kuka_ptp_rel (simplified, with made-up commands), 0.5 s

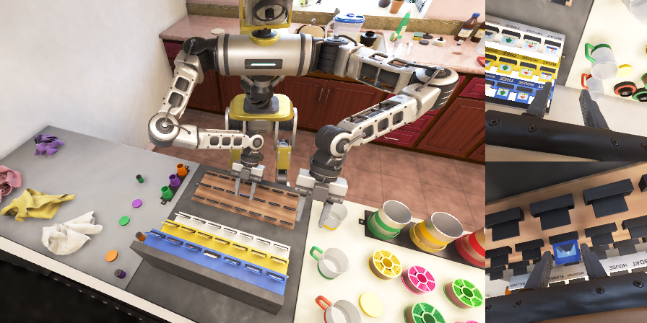R joints 73 16 -116 116 -147 92 -52, 362 -55 13, 53 -14 -84, 26 97 0, 46. L joints 97 41 -102 105 69 -63 56, 533 129 186, 48 -13 -87, 26 97 0, 46. Torso joints 389. Base. Camera 794 -10 714, -64 -7 -76, -7 100 -3

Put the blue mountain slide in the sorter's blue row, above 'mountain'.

R: PTP_REL {A1 2.55, A2 0.76, A3 2.19, A4 1.89, A5 2.94, A6 1.07, A7 -1.32}
R: GRIP(34.3)
